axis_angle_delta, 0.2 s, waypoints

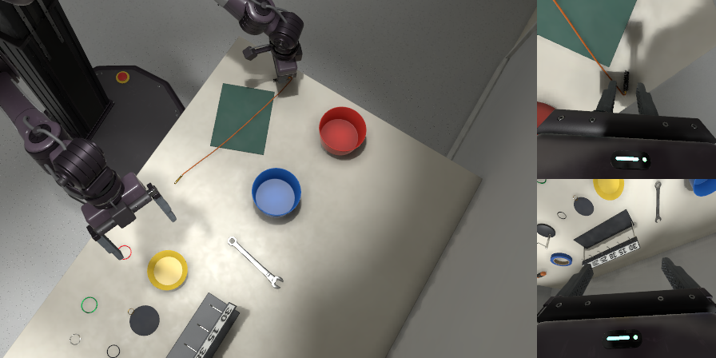R 488 -351 336, 53 -16 -83, 44 89 11, 110. L 509 210 44, 0 0 -100, -63 77 0, 31. Camera 756 -463 1458, -10 27 -96, 88 46 4

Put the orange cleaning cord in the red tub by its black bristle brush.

right position: 0.0 0.0 0.0
left position: 0.0 -0.1 -2.1; rotation: 0.04 0.06 1.00 0.8; gripper: 2.1
